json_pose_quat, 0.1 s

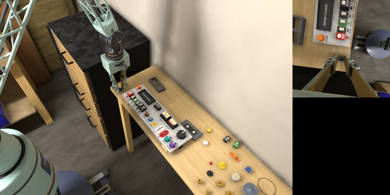R 643 157 26, 0 0 -100, -100 -3 0, 29. Base. Camera 331 -625 947, 33 54 -78, 84 -55 -2
{"arm": {"position": [0.643, 0.157, 0.026], "rotation": [0.001, 0.717, -0.697, -0.001], "gripper": 0.029}, "base": [0.000, 0.000, 0.000]}

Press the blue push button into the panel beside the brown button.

{"arm": {"rotation": [0.000, 0.717, -0.697, 0.000]}}
